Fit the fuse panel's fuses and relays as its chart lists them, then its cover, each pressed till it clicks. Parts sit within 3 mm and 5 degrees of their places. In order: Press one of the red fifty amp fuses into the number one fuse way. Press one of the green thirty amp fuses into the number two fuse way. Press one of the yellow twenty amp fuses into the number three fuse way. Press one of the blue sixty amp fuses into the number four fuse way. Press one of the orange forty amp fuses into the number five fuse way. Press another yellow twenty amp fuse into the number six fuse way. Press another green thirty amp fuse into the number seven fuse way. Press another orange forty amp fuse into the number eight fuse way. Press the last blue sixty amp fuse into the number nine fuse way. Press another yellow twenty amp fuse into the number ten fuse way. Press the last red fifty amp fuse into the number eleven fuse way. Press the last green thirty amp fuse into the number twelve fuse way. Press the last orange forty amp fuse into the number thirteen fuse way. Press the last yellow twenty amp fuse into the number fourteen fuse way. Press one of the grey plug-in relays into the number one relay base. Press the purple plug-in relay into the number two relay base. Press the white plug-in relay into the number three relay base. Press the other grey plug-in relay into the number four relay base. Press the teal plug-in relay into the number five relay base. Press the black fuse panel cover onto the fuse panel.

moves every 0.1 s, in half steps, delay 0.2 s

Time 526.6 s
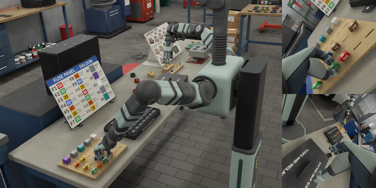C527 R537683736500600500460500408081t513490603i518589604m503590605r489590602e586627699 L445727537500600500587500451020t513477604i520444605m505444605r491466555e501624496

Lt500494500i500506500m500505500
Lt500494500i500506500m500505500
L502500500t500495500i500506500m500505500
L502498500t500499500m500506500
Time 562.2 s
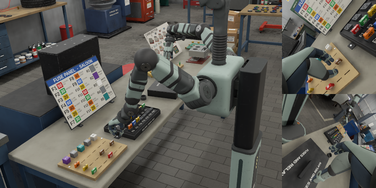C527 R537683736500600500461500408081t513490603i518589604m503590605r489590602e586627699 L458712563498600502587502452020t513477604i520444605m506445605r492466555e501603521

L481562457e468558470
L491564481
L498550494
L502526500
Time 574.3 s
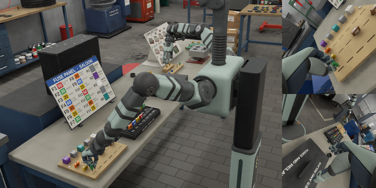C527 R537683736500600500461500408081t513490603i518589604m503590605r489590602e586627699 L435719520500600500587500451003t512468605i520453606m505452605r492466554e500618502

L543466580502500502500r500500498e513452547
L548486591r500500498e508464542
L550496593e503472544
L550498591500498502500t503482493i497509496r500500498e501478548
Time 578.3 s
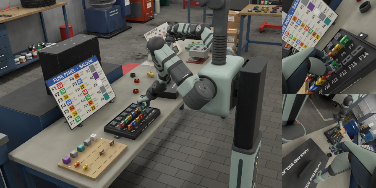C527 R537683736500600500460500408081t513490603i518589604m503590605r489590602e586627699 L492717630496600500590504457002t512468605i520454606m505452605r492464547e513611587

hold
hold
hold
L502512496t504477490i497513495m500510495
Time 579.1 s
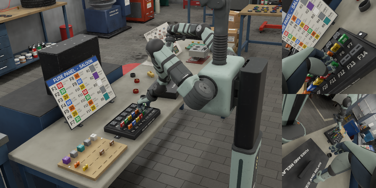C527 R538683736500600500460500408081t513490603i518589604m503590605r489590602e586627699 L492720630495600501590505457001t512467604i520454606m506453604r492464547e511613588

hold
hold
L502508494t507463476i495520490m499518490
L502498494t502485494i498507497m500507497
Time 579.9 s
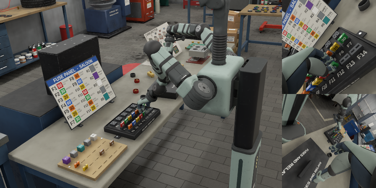C527 R537684736500600500461500408081t513490603i518589604m503590605r489590602e585627699 L491720630496600500590504457004t512469605i520453605m505452605r492464547e509615587

L472452462t500501499i500498499m500498499
L448466433t500507500i500494500m500494500r500501502
L435484416500502498500t500508501i500493500m500492501r500501504
L431498410m500495501r500501505
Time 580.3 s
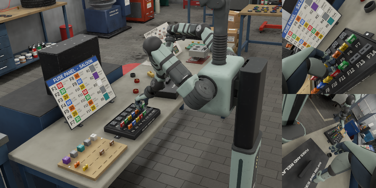C527 R538683736500600500460500408081t513490603i518589604m503590605r489590602e586626699 L487712625496600500590504457007t512470604i520451605m505450604r492464547e508608581

L431502410r500501505
L431500410500502500500t501501500m500501500r500501504
L433500410m500501500e463516380
L433500410500502498500e473522379
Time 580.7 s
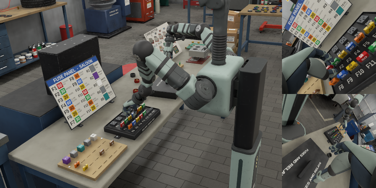C527 R537683736500600500461500408081t513490603i518589604m503590605r489590602e586627699 L472711606497600500590503456020t512477605i520445605m505444605r492466553e498606560

L431500410500502498500r500500501
L429500410
L431502410500502500500
L431500410
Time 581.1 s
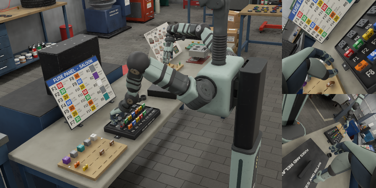C527 R537683736500600500461500408081t513490603i518589604m503590605r489590602e586627699 L457712587498600501589502455019t513477604i520445605m505445605r492467555e493609534

L431500410500502500500
L431500410
L431500410500502498500
L431500412
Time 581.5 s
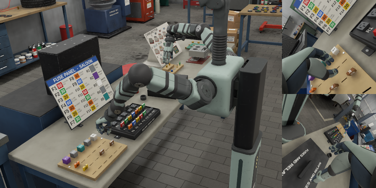C527 R537683736500600500461500408081t513490603i518589604m503590605r489590602e586627699 L442712567499600501589502454019t513477604i520445605m505445605r492467555e494615515

L431500412498502500500
L433500412498502500500e495532478
L433500412500502500500
L435506416500502500500
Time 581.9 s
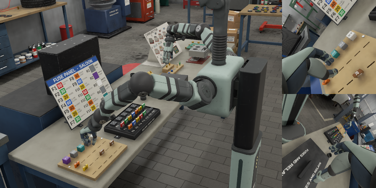C527 R537683736500600500461500408081t513490603i518589604m503590605r489590602e586627699 L426713548500600500588500452019t513477604i520445605m505445605r492467555e496620507

L450534435500502500500
L470562460
L487566481
L498550496
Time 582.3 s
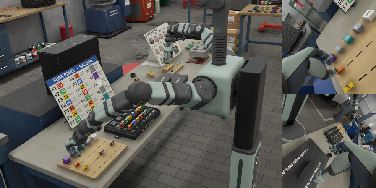C527 R537683736500600500460500408081t513490603i518589604m503590605r489590602e586627699 L414718532500600500587500451019t513477604i520445605m505445605r492467555e493628505

L504526500
L504506500
hold
hold
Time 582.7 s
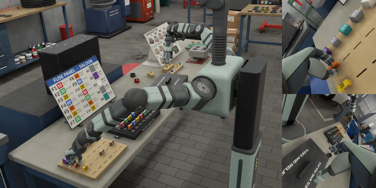C527 R537683736500600500461500408081t513490603i518589604m503590605r489590602e586627699 L412727531500600500587500451019t513477604i520445605m505445605r492467555e489636506

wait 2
L504498502
hold
L504496502
hold
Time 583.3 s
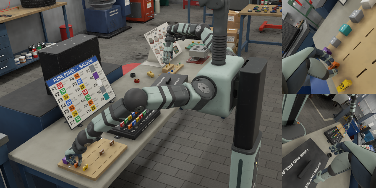C527 R537683736500600500461500408081t513490603i518589604m503590605r489590602e586627699 L413727531500600500587500451019t513477604i520445605m505445605r492467555e489636506

hold
hold
L502500498t500497500i500503500m500503500
L502502498t500495500i500505500m500505500
hold
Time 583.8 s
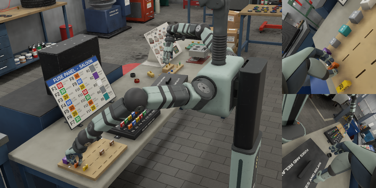C527 R537683736500600500461500408081t513490603i518589604m503590605r489590602e586627699 L413727532500600500587500451019t513477604i520445605m505445605r492467555e489635506

Lt500496500i500505500m500505500
Lt500496500i500505500m500505500
Lt500496500i500505500m500505500
L502496500t500496500i499506500m500505500
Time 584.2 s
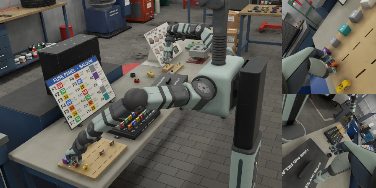C527 R537683736500600500461500408081t513490603i518589604m503590605r489590602e586627699 L413727531500600500587500451008t513472604i520450605m505451605r492467555e489636506

L502492500t500497499i499502499m500501499
L504474498t501491497i499504498m500504498r500500499
L504452500t502484494i498506497m499506496r500500497
L506426504t502483493i498507497m499507496
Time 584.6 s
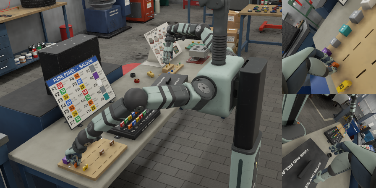C527 R537683736500600500461500408081t513490603i518589604m503590605r489590602e586627699 L413726531500600500587500451005t513471605i520454606m506453606r492467555e489635506

L511412509t502483494i498509497m499508496
L530428534r500500498
L552456563t501484494r500500498e522458499
L563478578500498500500i498509496r500500498
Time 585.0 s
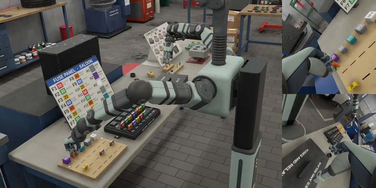C527 R537683736500600500461500408081t513490603i518589604m503590605r489590602e586627699 L414711533500600500587501451002t513469604i520453606m505454605r492467553e493627505

L567490582500498502500
L567498582r500500498
L567498582
L567498582
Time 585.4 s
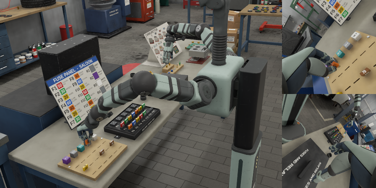C527 R537683736500600500461500408081t513490603i518589604m503590605r489590602e586627699 L428707550499600500588501452002t512469604i520454605m505453605r492466550e498618505

L567498582502500500500r500499498
L567498582502500502500
L567498582e487480559
L567498582e488480571
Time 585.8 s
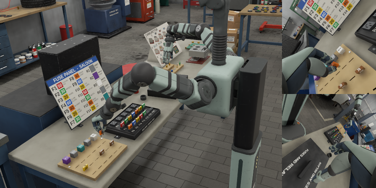C527 R537683736500600500461500408081t513490603i518589604m503590605r489590602e586627699 L442707568498600501588502452002t512469604i520454605m505453605r492466548e497613512

L567498582500498500500r500499499e491480583
L567498582500498502500
L567498582
L567498582
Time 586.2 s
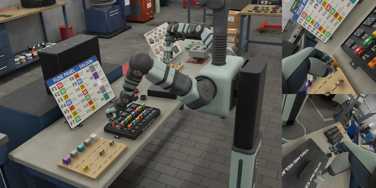C527 R537683736500600500461500408081t513490603i518589604m503590605r489590602e586627699 L456706587498600501588503453002t512469604i520454605m505453605r492465547e495607527

L567498582502498502500
L565498580
L565498580
L565498580
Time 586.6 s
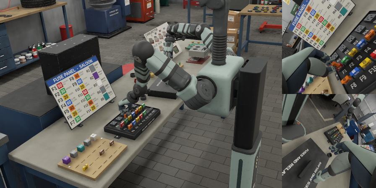C527 R537683736500600500461500408081t513490603i518589604m503590605r489590602e586627699 L470706605496600501588504453002t512469604i520454605m505453605r492465547e498603549

L567498580e542506592
L567498580502498502500e543512586
L565500578
L558514573
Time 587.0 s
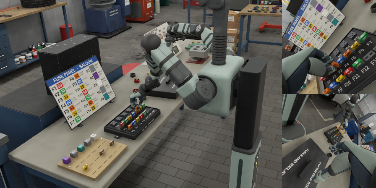C527 R537683736500600500461500408081t513490603i518589604m503590605r489590602e586627699 L484706623496600501588504453002t512469604i520454605m505453605r492465547e507602570

L550528559
L530540534500500502500e503546550
L511544511e480550529
L502530498502500500500e481534513
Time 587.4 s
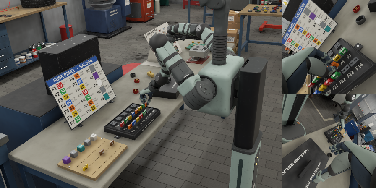C527 R537683736500600500461500408081t513490603i518589604m503590605r489590602e586627699 L496710638495600502589505454002t512469604i520454605m505453605r492465547e516607586

hold
L500498496
hold
hold
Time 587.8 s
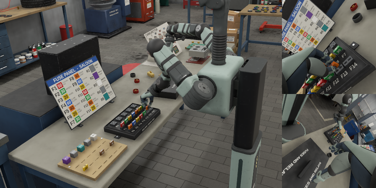C527 R537683736500600500461500408081t513490603i518589604m503590605r489590602e586627699 L497716639495600502589506454002t512469604i520454605m505453605r492465547e513614590

hold
L498498496
L498498496
hold
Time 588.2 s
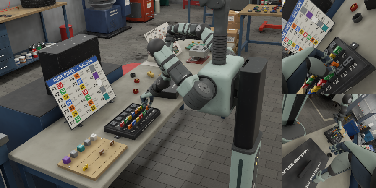C527 R537683736500600500460500408081t513490603i518589604m503590605r489590602e586627699 L497715639494600502589506454002t512469604i520454605m505453605r492465547e513614590

hold
L502502496500502500500
L500504496500504500500
L500508496502504500500
L502510496
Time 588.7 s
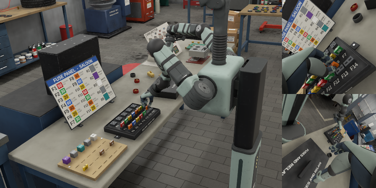C527 R537683736500600500461500408081t513490603i518589604m503590605r489590602e586627699 L496716639494600502588506454002t512469604i520454605m505453605r492465547e513614590

L502512496
L502514496
L500510498
hold
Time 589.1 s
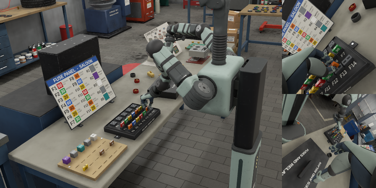C527 R537683736500600500461500408081t513490603i518589604m503590605r489590602e586627699 L496718639495600503588506452002t512469604i520454605m505453605r492465547e512615590

hold
L502502496
L502504496t502479491i498510496m499510495r500499501
L502512496t505465479i496518491m499518490r500500501e490516503
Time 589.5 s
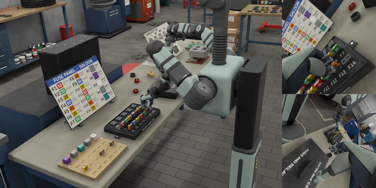C527 R537683736500600500460500408081t513490603i518589604m503590605r489590602e586627699 L496719639494600503588506452002t512469604i520454605m505453605r492465547e512616591

L502520496t508456466i494524486m499524484e482526503
L500524496t509456465i494525485e482528503
L500524496m499524483r500499500e484526505
Le490520505
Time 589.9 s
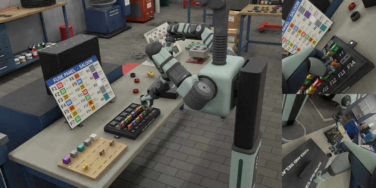C527 R537683736500600500461500408081t513490603i518589604m503590605r489590602e586627699 L496720639494600503588507452001t512467604i520454605m504454605r492464547e510618591

hold
hold
hold
L502508496t506464477i495520490m499519489
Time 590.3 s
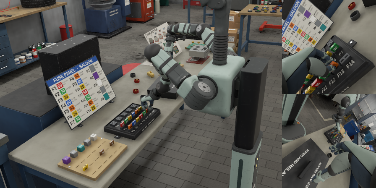C527 R538683736500600500461500408081t513490603i518589604m503590605r489590602e585627699 L496721638494600504588508452000t512467603i520454605m505454605r492463547e509620590

L502498496t502486495i498507498m500507497
L500496496t500501500i499500500m500501500
L500492496i500500499m500500499
L502474494t500500499i500499499m500499499
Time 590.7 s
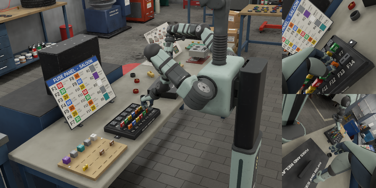C527 R537684736500600500461500408081t513490603i518589604m503590605r489590602e585627699 L496720638494600503588506452002t512468604i520454606m505453605r492463547e509619590

L497454486m500499499
L478454459500500500500t500500499i500497500m499498500
L458468428t500506500i500493500m500494500r500501502
L445484411500500498500t500507501i500493501m500493501r500501504
